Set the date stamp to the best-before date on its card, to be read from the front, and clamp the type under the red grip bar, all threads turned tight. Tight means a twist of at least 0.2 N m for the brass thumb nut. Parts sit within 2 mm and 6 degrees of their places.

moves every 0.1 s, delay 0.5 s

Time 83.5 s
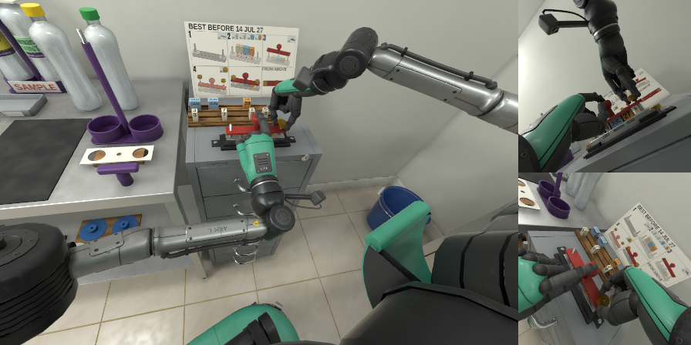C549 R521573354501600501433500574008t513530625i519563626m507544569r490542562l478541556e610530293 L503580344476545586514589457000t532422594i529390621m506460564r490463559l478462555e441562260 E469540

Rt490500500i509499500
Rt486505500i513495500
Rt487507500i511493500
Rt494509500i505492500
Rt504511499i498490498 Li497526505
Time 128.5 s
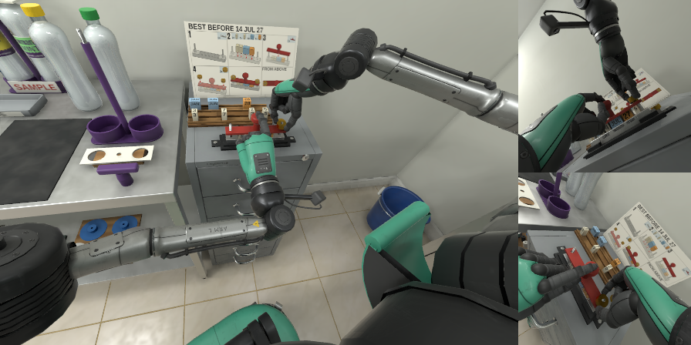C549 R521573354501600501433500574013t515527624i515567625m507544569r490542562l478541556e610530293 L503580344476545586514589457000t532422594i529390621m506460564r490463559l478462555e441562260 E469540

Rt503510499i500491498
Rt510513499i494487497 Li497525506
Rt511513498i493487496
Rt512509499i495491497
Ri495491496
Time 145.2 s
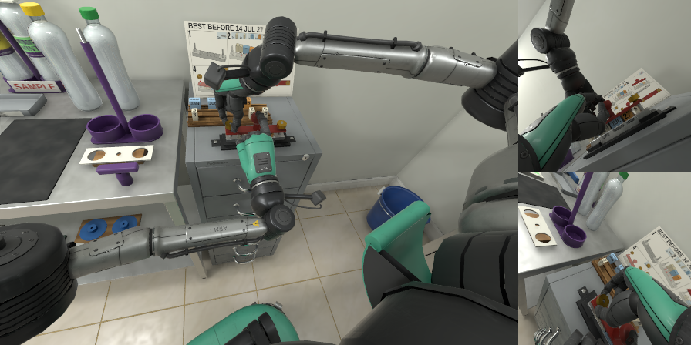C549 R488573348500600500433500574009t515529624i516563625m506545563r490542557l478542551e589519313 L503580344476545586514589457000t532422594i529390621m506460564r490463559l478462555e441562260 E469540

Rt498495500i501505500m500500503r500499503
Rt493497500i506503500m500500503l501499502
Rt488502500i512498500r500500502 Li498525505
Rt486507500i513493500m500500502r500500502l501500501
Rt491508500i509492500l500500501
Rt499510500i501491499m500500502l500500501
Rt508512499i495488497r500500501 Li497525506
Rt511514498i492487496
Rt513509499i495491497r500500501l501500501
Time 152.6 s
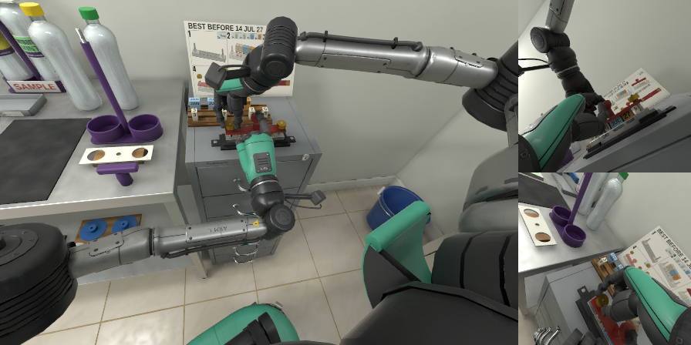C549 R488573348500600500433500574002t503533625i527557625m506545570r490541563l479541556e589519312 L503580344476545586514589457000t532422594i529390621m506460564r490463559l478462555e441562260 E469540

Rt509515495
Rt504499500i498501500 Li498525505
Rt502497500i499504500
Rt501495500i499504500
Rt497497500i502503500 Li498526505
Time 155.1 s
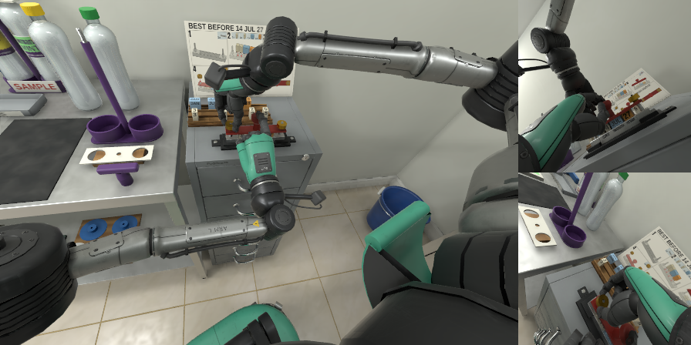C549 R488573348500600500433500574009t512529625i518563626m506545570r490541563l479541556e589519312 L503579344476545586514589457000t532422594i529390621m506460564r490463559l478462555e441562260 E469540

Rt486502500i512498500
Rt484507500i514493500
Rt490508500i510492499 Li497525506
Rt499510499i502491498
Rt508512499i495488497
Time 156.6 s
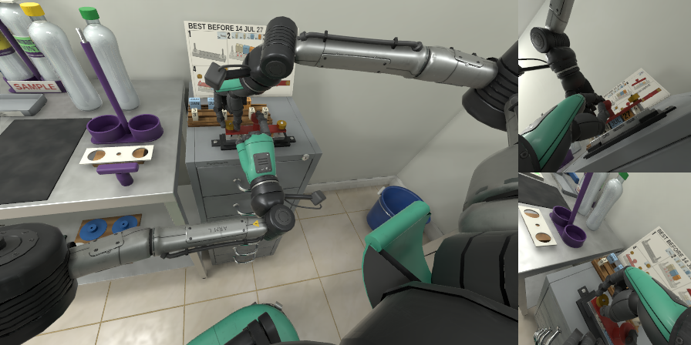C549 R488573348500600500433500574003t504532625i526557625m506545570r490541563l479541556e589519313 L503580344476545586514589457000t532422594i529390622m506460564r490463559l478462555e441562260 E469540

Rt501498499i498502500
R501501501t499495500i498505500 Li497524504
Rt498494500i498505500
Rt494496500i503503500 Li497524504
Rt488500500i510500500
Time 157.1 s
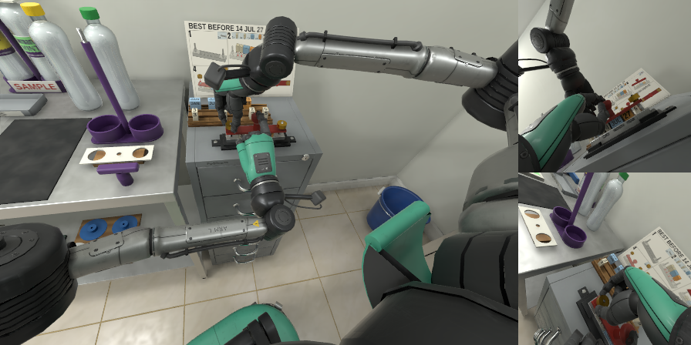C549 R488573348500600500433500574008t516530625i517562626m506545570r490541563l479541556e589519313 L503580344477545586514589457000t532422594i529390622m506460564r490463559l478462555e441562260 E469540

Rt484505500i514495500
Rt486508500i512493500
Rt495509500i505492499
Rt505512499i497489497
Rt511514498i493486496
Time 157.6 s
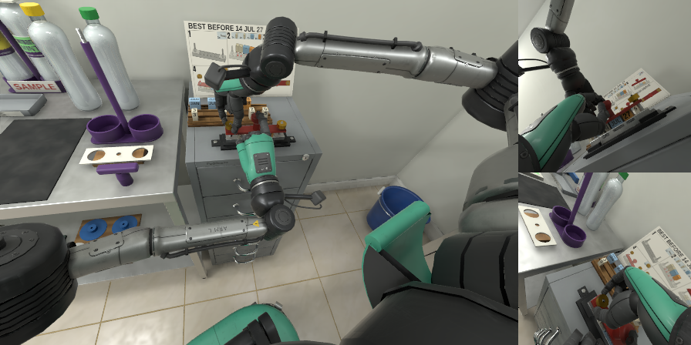C549 R488573348500600500433500574016t514525625i517567626m506545570r490541563l479541556e589519312 L503580344476545586514589457000t532422594i529390621m506460564r490463559l478462555e441562260 E469540

Rt513510499i494490497 Li497525505
Ri495492497
Rt512509498i494492496 Li498525505
Rt512510497
Rt513511497i494491496
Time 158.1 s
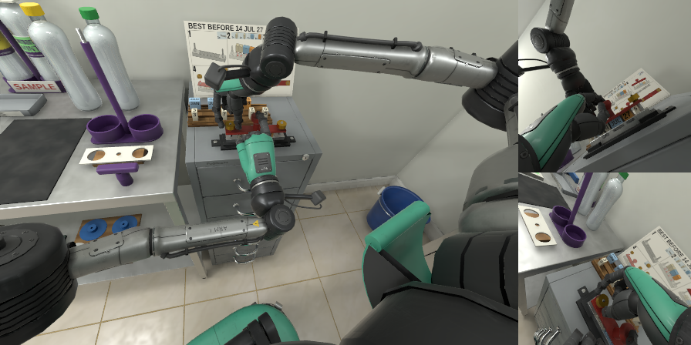C549 R488573348500600500433500574002t500533625i529557625m506545570r490541563l479541556e589519312 L503580344476545586514589457000t532422594i529390621m506460564r490463559l478462555e441562260 E469540

Rt513513496i494490496
Rt513514496 Li497525506
Rt511515495i496488495
Rt509516495
Rt503500500i497501500
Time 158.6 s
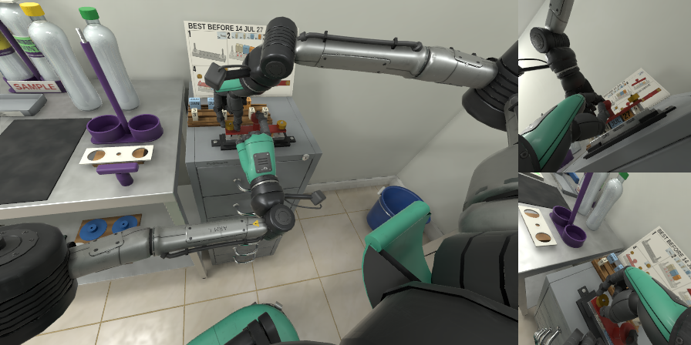C549 R488573348500600500433500574005t504531625i525558625m506545570r490541563l479541556e589519312 L503580344476545586514589457000t532422594i529390621m506460564r490463559l478462555e441562260 E469540

Rt502497500i499503500 Li498525505
Rt501495500i499504500
Rt498496499i501503499
Rt491499500i507501500
Rt486504500i513497500
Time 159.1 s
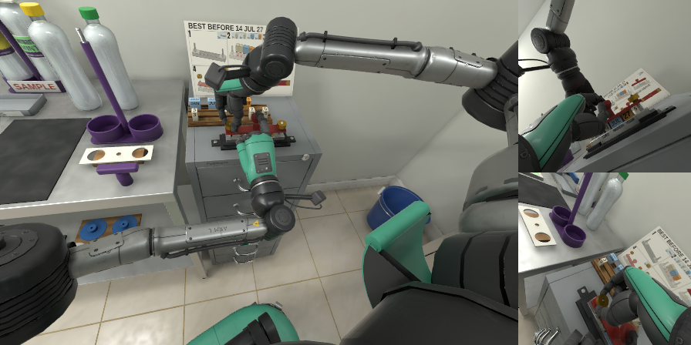C549 R488573348500600500433500574009t515529625i516563626m506545570r490541563l479541556e589519312 L503580344476545586514589457000t532422594i528390621m506460564r490463559l478462555e441562260 E469540

Rt485508500i514493500
Rt492509500i509492500
Rt501510499i500490498
Rt509513499i494487497
Rt511513498i492487496
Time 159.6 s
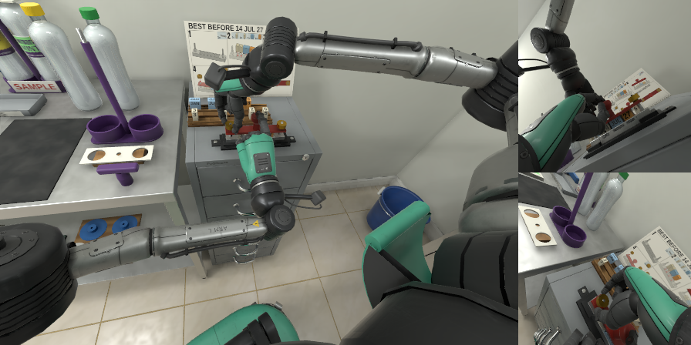C549 R488573348500600500433500574016t513524624i517567625m506545570r490541563l479541556e589519313 L503580344476545586514589457000t532422594i529390621m506460564r490463559l478462555e441562260 E469540

Rt512509499i494491497
hold
Rt513509498i495492496 Li498525504
Rt513510497i494491496
Rt514511496
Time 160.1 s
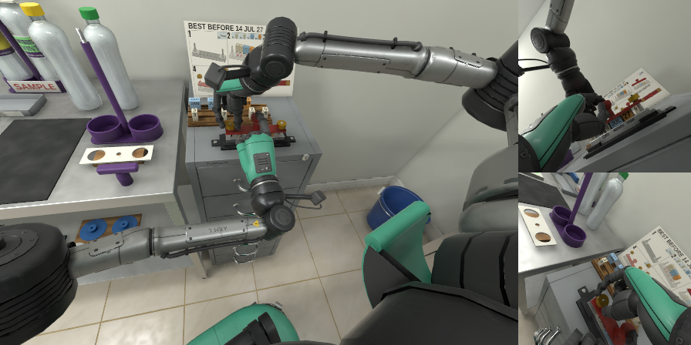C549 R488573348500600500433500574001t501534625i529556625m506545570r490541563l479541556e589519312 L503580344476545586514589457000t532422594i529390621m506460564r490463559l478462555e441562260 E469540

Ri495489495
Rt512514495i495488495 Li497525505
hold
Rt509515496
Rt503499500i498502500
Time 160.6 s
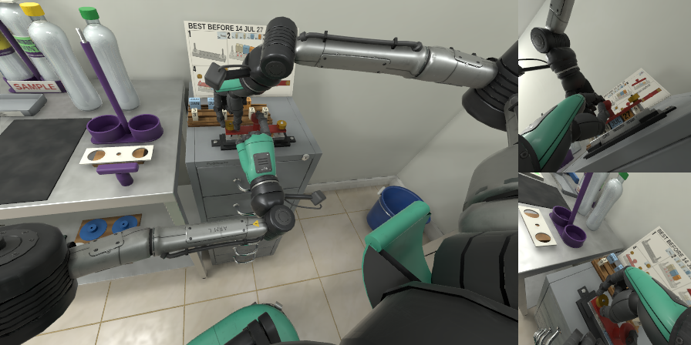C549 R488573348500600500433500574005t505531625i524559626m506545570r490541563l479541556e589519312 L503580344476545586514589457000t532422594i529390621m506460564r490463559l478462555e441562260 E469540

Rt501496500i499504500
Rt499496500i499504500
Rt494497500i505502500
Rt488501500i511498500
Rt485506500i515494500
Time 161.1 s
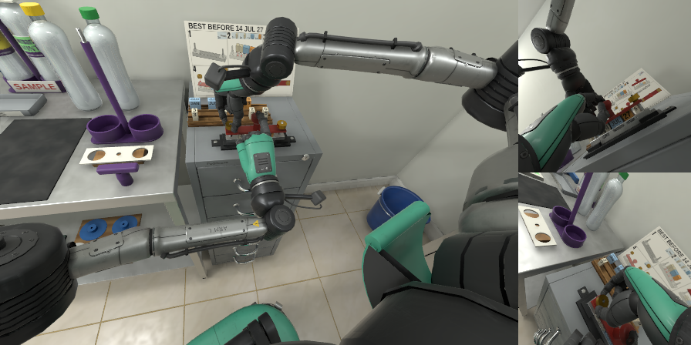C549 R488573348500600500433500574010t515529625i516563626m506545570r490541563l479541556e589519312 L503579344477545586514589458000t532422594i529390621m506460564r490463559l478462555e441562260 E469540

Rt488508500i511492500
Rt496509500i503492499 Li497525506
Rt506512499i496489497
Rt511514498i492487496
Rt513509499i494491497
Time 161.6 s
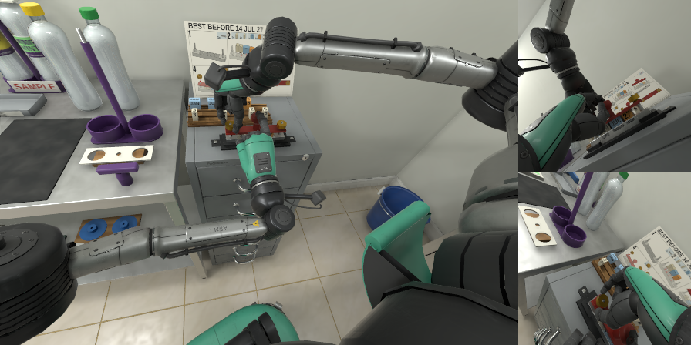C549 R488573348500600500433500574015t510525625i520567626m506545570r490541563l479541556e589519313 L503580344476545586514589457000t532422594i529390621m506460564r490463559l478462555e441562260 E469540

Li498525505
Rt512509498i495492496
Rt512511497
Rt512512497i494491496
Rt512513496
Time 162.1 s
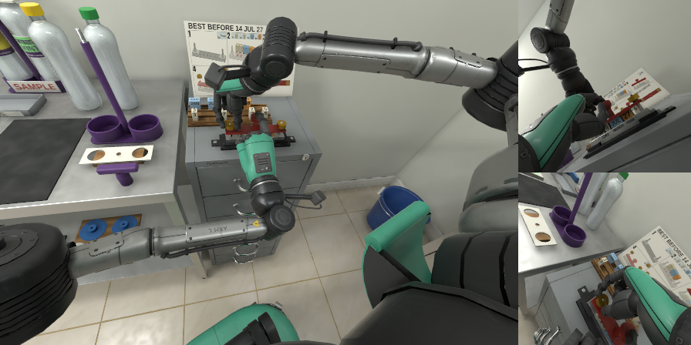C549 R488573348500600500433500574001t502534625i528556625m506545570r490541563l479541556e589519312 L503580344476545586514589457000t532422594i528390622m506460564r490463559l478462555e441562260 E469540

Rt511514495i495489495
Rt510514495i496488496
Rt508515495
Rt501499499i497502500
Rt499495500i498504500 Li497525504
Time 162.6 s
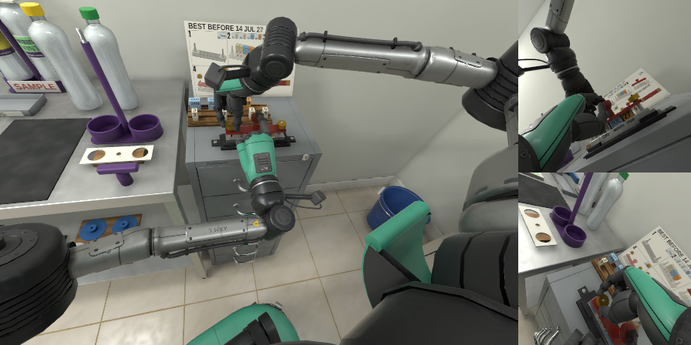C549 R488573348500600500433500574006t507531625i524559625m506545570r490541563l479541556e589519313 L503580344476545586514589457000t532422594i529390622m506460564r490463559l478462555e441562260 E469540

Rt498494500i499505500
Rt495496500i502503500
Rt490500500i509500500
Rt485504500i513496500
Rt486508500i513493500
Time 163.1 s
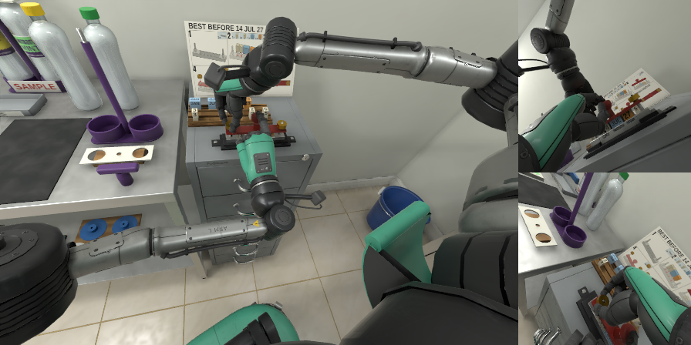C549 R488573348500600500433500574008t518530624i516563626m506545570r490541563l479541556e589519313 L503580344477545586514589457000t532422594i529390622m506460564r490463559l478462555e441562260 E469540

Rt493509500i507492499
Rt503511499i499490498
Rt510513498i494487496 Li498525505
Rt511514498i493487496
Rt512509499i494492497
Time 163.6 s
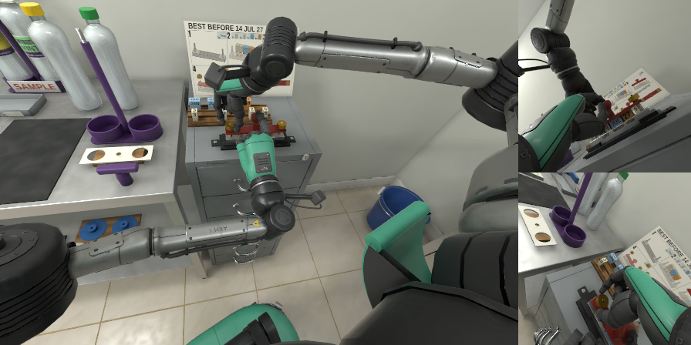C549 R488573348500600500433500574014t507526625i524566626m506545570r490541563l479541556e589519312 L503579344476545586514589457000t532422594i529390621m506460564r490463559l478462555e441562260 E469540

Rt512509499
Rt513510498i494492496
Rt513511497 Li498524505
Rt513512496i494491495
R500501501t513513496
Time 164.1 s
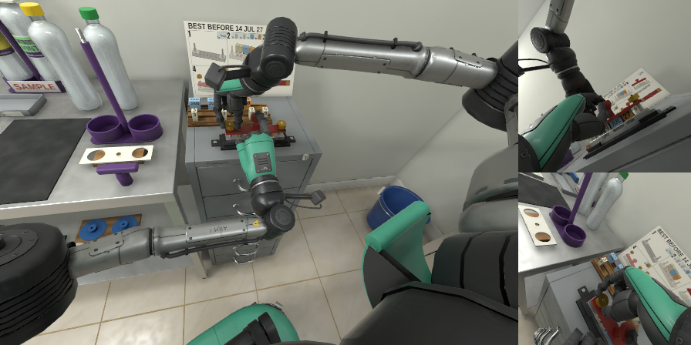C549 R488573348500600500433500574001t502534625i528555625m506545570r490541563l479541556e589519312 L503580344476545586514589457000t532422594i529390621m506460564r490463559l478462555e441562260 E469540

Ri495488496 Li497525506
Rt510515495
hold
Rt502498500i499502500
Rt501495500i499504500 Li498525505
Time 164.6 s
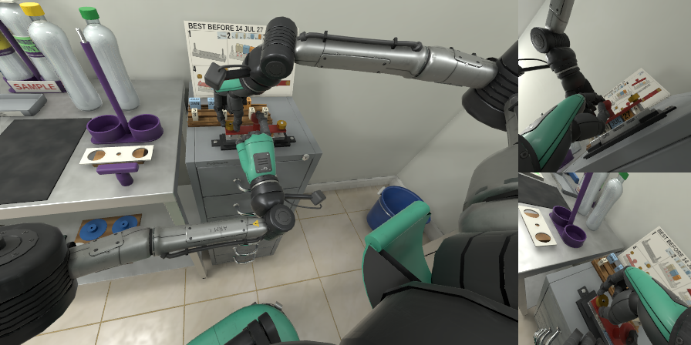C549 R488573348500600500433500574007t507530625i523560625m506545570r490541563l479541556e589519312 L503580344476545586514589457000t532422594i529390621m506460564r490463559l478462555e441562260 E469540

Rt499495500i500504500
Rt493498500i506502500
Rt487502500i512498500
Rt484507500i514494500
Rt490508499i510492499
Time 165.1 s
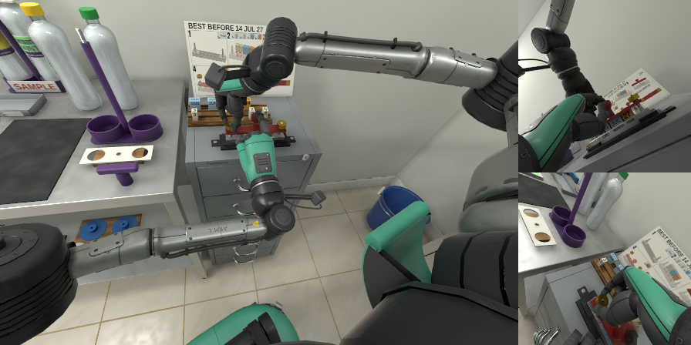C549 R488573348500600500433500574011t516528625i515565626m506545570r490541563l479541556e589519312 L503580344476545586514589457000t532422594i529390622m506460564r490463559l478462555e441562260 E469540

Rt499510499i502491498
Rt508512499i495488497
Rt511513498i493486496
Rt512509499i494491497
hold
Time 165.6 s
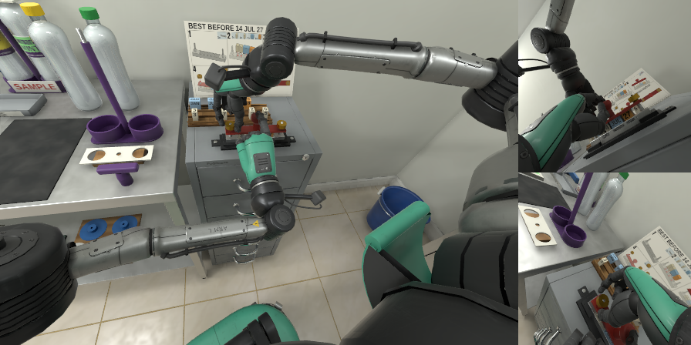C549 R488573348500600500433500574012t504527625i527565626m506545570r490541563l479541556e589519313 L503580344476545586514589457000t532422594i529390622m506460564r490463559l478462555e441562260 E469540

Rt512509498i494492496 Li497524504
Rt512510498i494491496
Rt513511497i494490496
Rt513512496i494489495
Rt513513495i495488495
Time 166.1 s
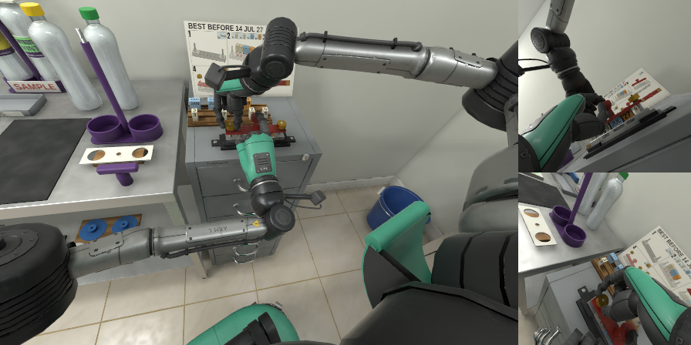C549 R488573348500600500433500574002t503534624i527557625m506545570r490541563l479541556e589519312 L503580344476545586514589458000t532422594i529390622m506460564r490463559l478462555e441562260 E469540

Rt511515495i496487495
Rt509515496
Rt502499500i498501500 Li497525505
Rt500496500i499504500
Rt499495500i499504500 Li498525505
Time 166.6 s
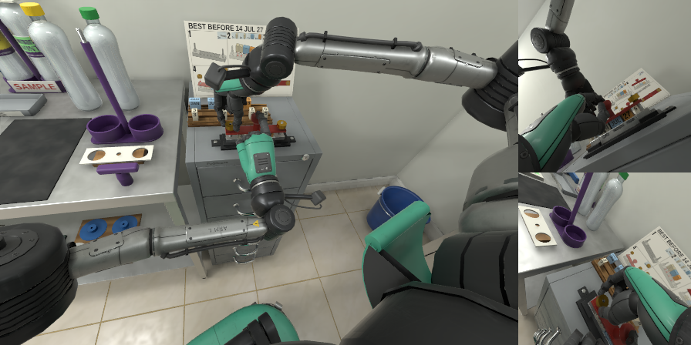C549 R488573348500600500433500574008t508530625i521561626m506545570r490541563l479541556e589519312 L503580344476545586514589457000t532422594i529390621m506460564r490463559l478462555e441562260 E469540

Rt495497500i504502500
Rt489501500i510499500
Rt484505500i514495500
Rt486508500i512493500
Rt495509499i505492499
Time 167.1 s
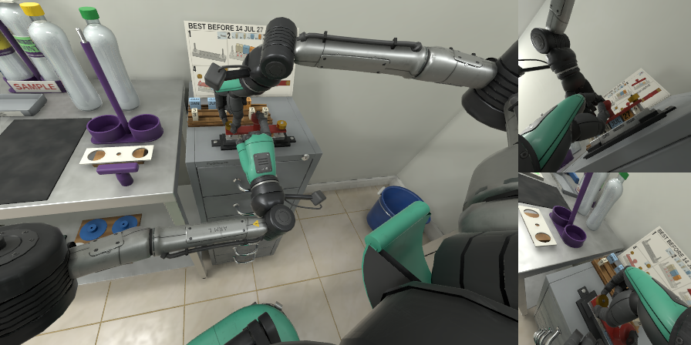C549 R488573348500600500433500574012t517528625i515565626m506545570r490541563l479541556e589519312 L503580344476545586514589457000t532422594i528390621m506460564r490463559l478462555e441562260 E469540

Rt505512499i497489498 Li497525506
Rt511514498i493487496
Rt513509499
hold
Rt512509498i495492496 Li498525505
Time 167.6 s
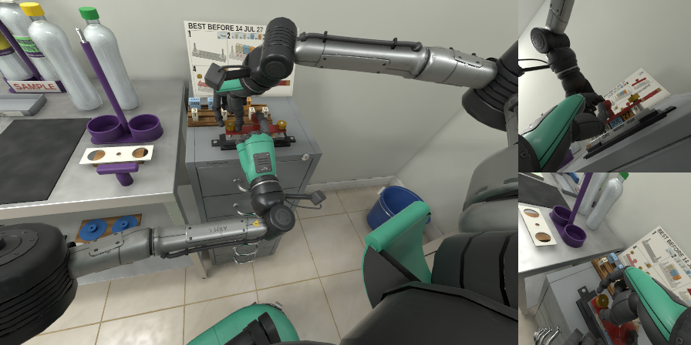C549 R488573348500600500433500574010t501529625i529563626m506545570r490541563l479541556e589519312 L503580344476545586514589457000t532422594i529390621m506460564r490463559l478462555e441562260 E469540

Rt512510498i494492496
Rt512511497i493491496
Rt512512496i494491496
Rt511513496i494490496
Rt510514495
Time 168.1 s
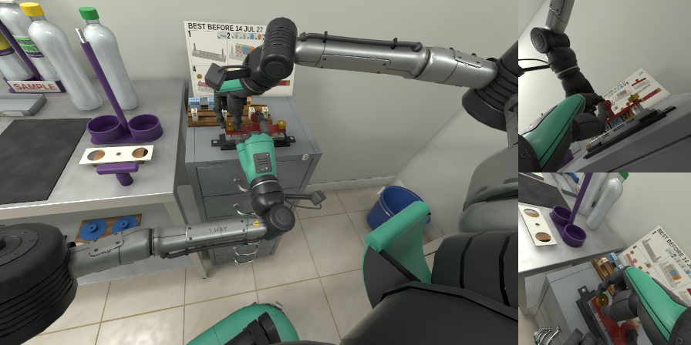C549 R488573348500600500433500574002t504533625i528556625m506545570r490541563l479541556e589519313 L503580344476545586514589457000t532422594i528390622m506460564r490463559l478462555e441562260 E469540

Rt508515495
Rt502499499i498501500
Rt499496500i498504500
Rt499494500i498505500
Rt497496500i501504500 Li497524504
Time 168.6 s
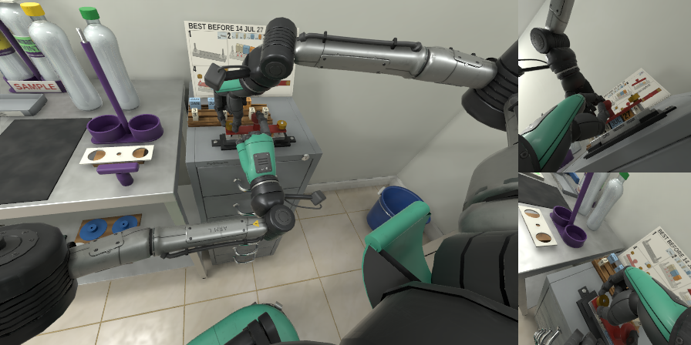C549 R488573348500600500433500574008t512530625i520561626m506545570r490541563l479541556e589519313 L503580344476545586514589457000t532422594i529390622m506460564r490463559l478462555e441562260 E469540

Rt491499500i507501500
Rt486504500i513497500
Rt485507500i514493500
Rt491508500i508492500
Rt500510499i500490498 Li498525505
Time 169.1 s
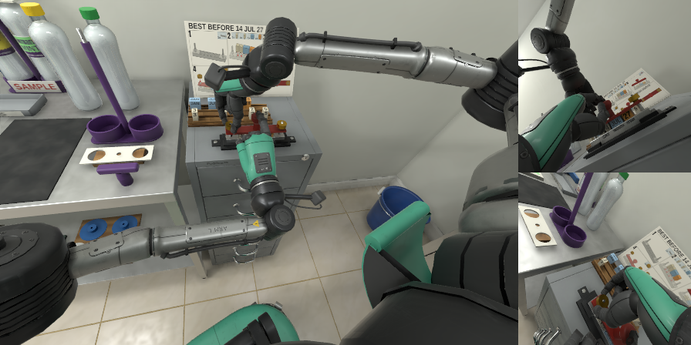C549 R488573348500600500433500574015t517526624i515566626m506545570r490541563l479541556e589519313 L503580344476545586514589457000t532422594i529390622m506460564r490463559l478462555e441562260 E469540

Rt509513499i494487497
Rt512514498i493487496
Rt513509499i495491497
Ri495492496
Rt512510498i494492496
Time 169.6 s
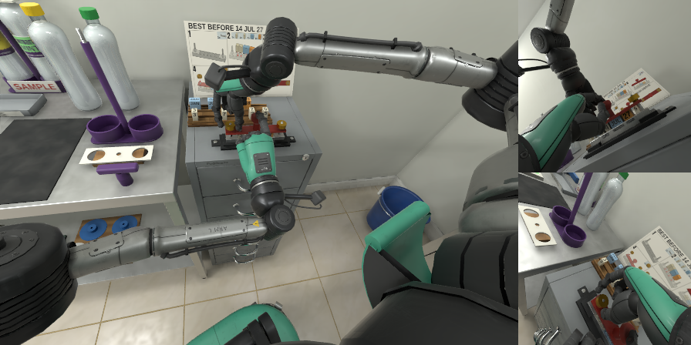C549 R488573348500600500433500574007t500530625i531561626m506545570r490541563l479541556e589519312 L503580344476545586514589457000t532422594i529390621m506460564r490463559l478462555e441562260 E469540

Rt512511497i494492496
Rt512512496i494491496
Rt511513496i494490496
Rt510514495
Rt509515495i497488495
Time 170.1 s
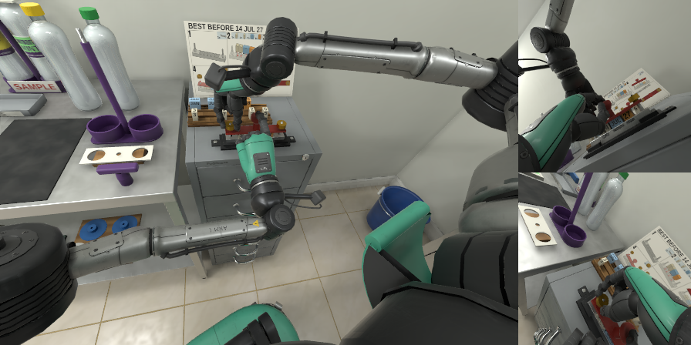C549 R488573348500600500433500574003t504532625i527556625m506545570r490541563l479541556e589519313 L503580344476545586514589457000t532422594i529390621m506460564r490463559l478462555e441562260 E469540

Ri499487496 Li496525506
Rt500498500i498503500
Rt498494500i499505500
Rt497494500i500505500
Rt493496500i505503500 Li497525505
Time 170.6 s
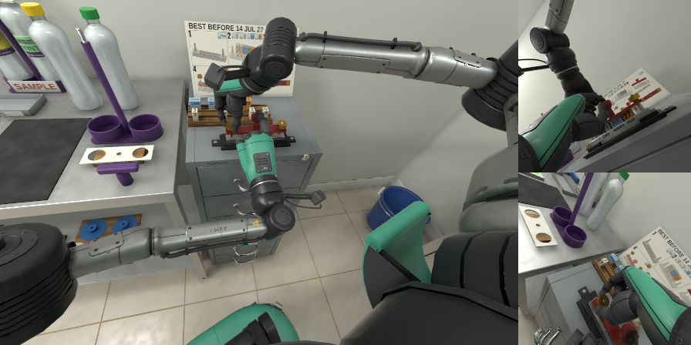C549 R488573348500600500433500574008t514530625i518561626m506545570r490541563l479541556e589519313 L503580344476545586514589457000t532422594i529390621m506460564r490463559l478462555e441562260 E469540

Rt487501500i511499500
Rt484506500i514494500
Rt488508500i510492500 Li498525505
Rt497510500i503491499
Rt506512499i496489497
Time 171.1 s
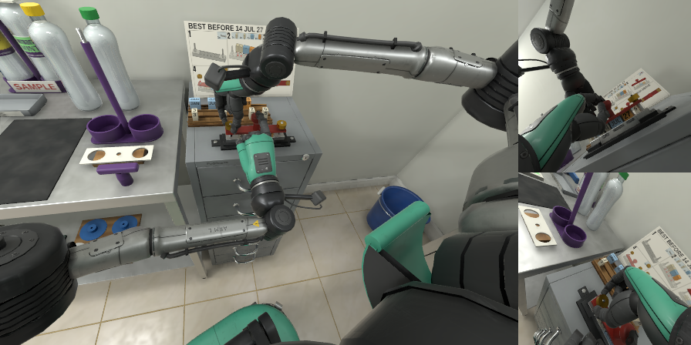C549 R488573348500600500433500574014t517526625i515566626m506545570r490541563l479541556e589519313 L503580344477545586514589457000t532422594i528390622m506460564r490463559l478462555e441562260 E469540

Rt511514498i493487496
Rt513509499i494491497
hold
Rt513509498 Li498525504
Rt513511497i495491496
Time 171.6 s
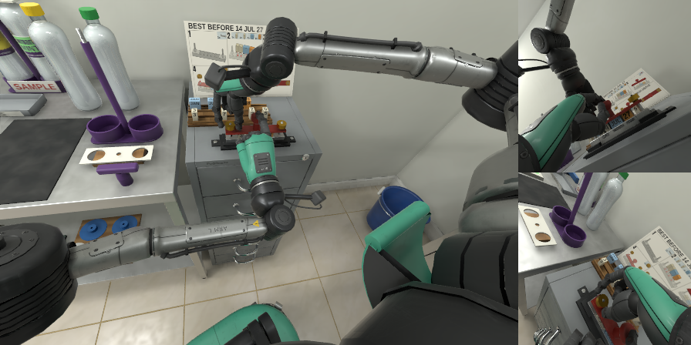C549 R488573348500600500433500574005t500532625i530559626m506545570r490541563l479541556e589519313 L503580344476545586514589457000t532422594i528390622m506460564r490463559l478462555e441562260 E469540

Ri494491495
Rt513513496i494490495
Ri494489495
Rt511515495
Ri498487496
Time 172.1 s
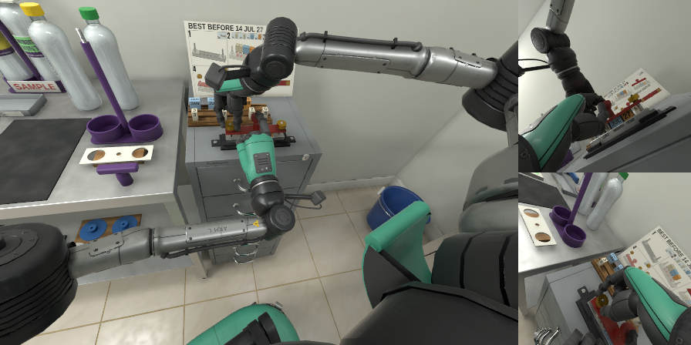C549 R488573348500600500433500574004t504532625i526557626m506545570r490541563l479541556e589519312 L503580344476545586514589457000t532422594i529390621m506460564r490463559l478462555e441562260 E469540

Rt504500499i498501500
Rt502497499i498504500 Li498524505
Rt502495500i499504500
Rt497497500i502503500
Rt491500500i509500500
